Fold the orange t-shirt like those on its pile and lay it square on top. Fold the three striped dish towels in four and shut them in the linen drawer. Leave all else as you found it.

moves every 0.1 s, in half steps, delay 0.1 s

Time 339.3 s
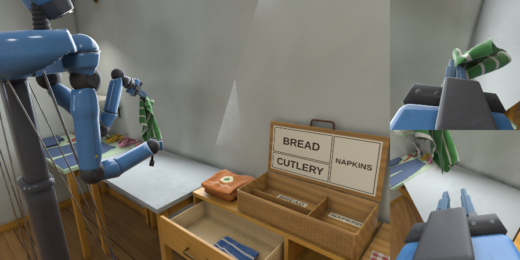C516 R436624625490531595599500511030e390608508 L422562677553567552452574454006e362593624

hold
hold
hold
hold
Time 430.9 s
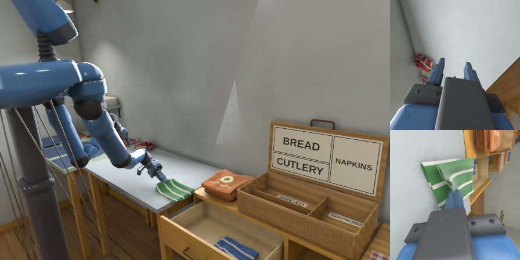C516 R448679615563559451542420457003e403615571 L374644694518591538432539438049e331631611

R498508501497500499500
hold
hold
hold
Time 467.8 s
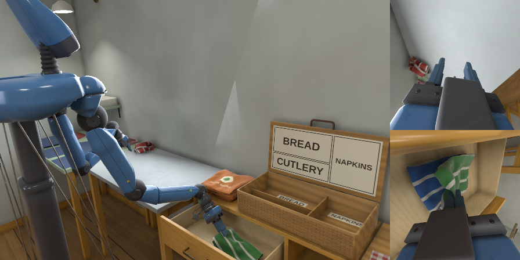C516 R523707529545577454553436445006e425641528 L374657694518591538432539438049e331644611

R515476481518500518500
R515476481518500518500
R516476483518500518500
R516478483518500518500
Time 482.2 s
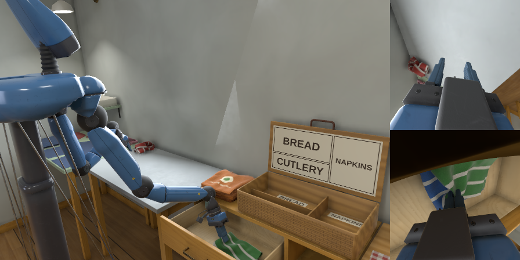C516 R522717532529589465562454436006e433638528 L374657694518591538432539438049e331644611

R498506505488498486500
R496506506486498480500
R495506507483498479500
R495506507484498481500
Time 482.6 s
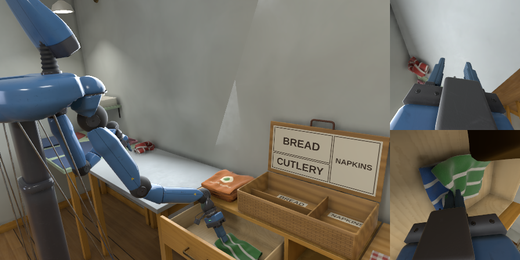C516 R521718533540581458557442442006e431638529 L374657694518591538432539438049e331644611

R496504506484498481500
R496504506484500481500
R496502506482500482500
R496502506482498482500
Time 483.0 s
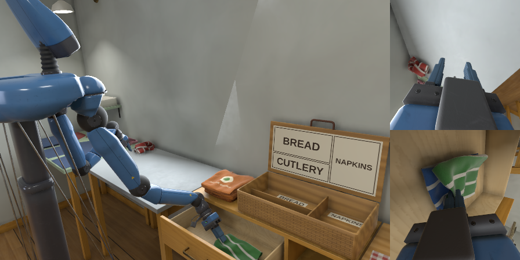C516 R520720534552567447547426452006e430638533 L374657694518591538432539438049e331644611

R498502505487498487500
R499498503491500491520
R498494501496500496500
R496492502
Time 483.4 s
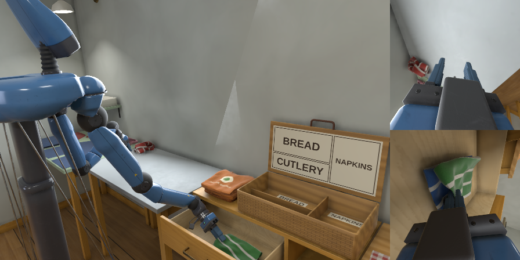C516 R520720535557559443541419458006e432637536 L374657694518591538432539438049e331644611

R490494507
R484496512503500501500
R478494522504500503500
R471490528504500504500
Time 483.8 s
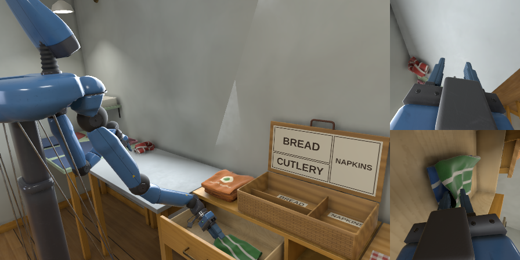C516 R517718538557560444542420457026e427639535 L374657694518591538432539438049e331644611

R471482523508498507500
R476476519513498509500
R480468514516498510500
R486464512513496509500
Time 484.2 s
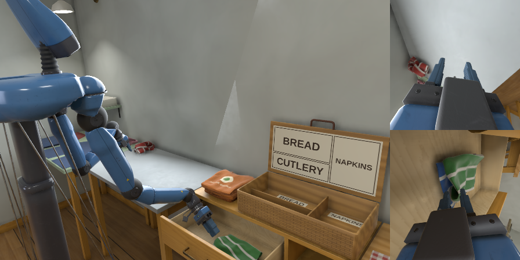C516 R511714543554567449546426451026e421641532 L374657694518591538432539438049e331644611

R488462508511496508500
R491462504511498508500
R496470502510500506500
R500478500506500504500
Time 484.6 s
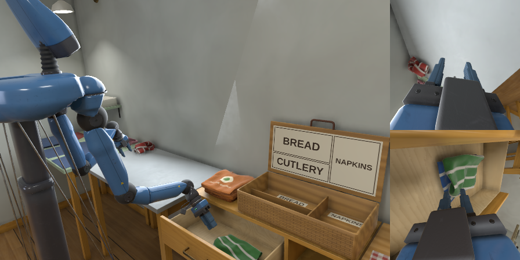C516 R509705544550575457552434446026e414644527 L374657694518591538432539438049e331644611

hold
hold
R500498500
hold
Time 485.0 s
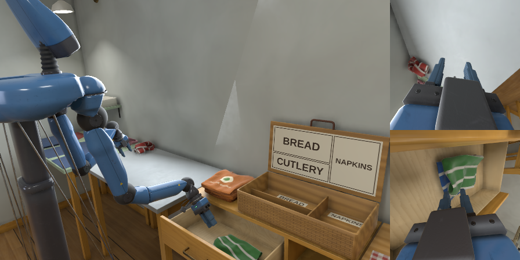C516 R509703544550576458553436445026e414644526 L374657694518591538432539438049e331644611

R500500500500500500505
R506506499496500496500
R513514498490502494514
R516520496486502489500
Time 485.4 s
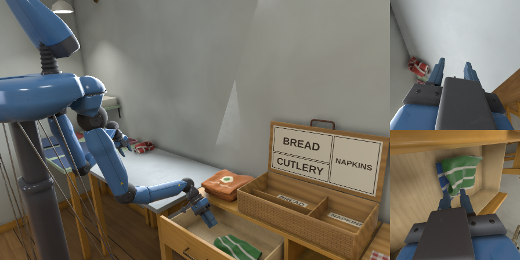C516 R510705544551573455551432447037e415643528 L374657694518591538432539438049e331644611

R520522495482502487510
R521524492483502488500
R522524491486502489500
R521524489489502492500
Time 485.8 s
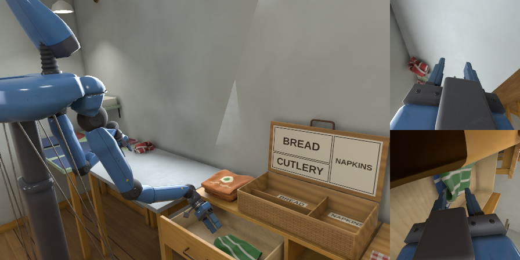C516 R515711542557562446543422456047e422641533 L374657694518591538432539438049e331644611

R521524488493504495503
R522522485495504498500
R522518482495502498500
R523514479
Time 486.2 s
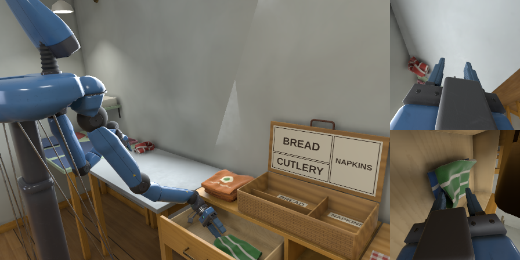C516 R520715539557557441540418459050e431636538 L374657694518591538432539438049e331644611

R522508476
R519504479
R513502487
hold
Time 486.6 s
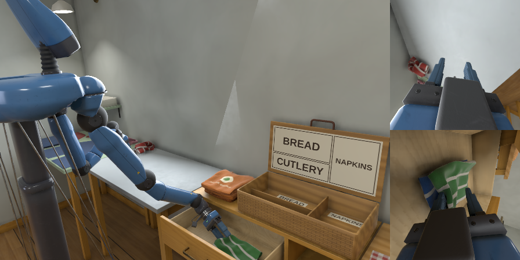C516 R524717535557557441540418459050e435635538 L374657694518591538432539438049e331644611

R501500497
hold
hold
R494500496498504501500
R488500490497506504500
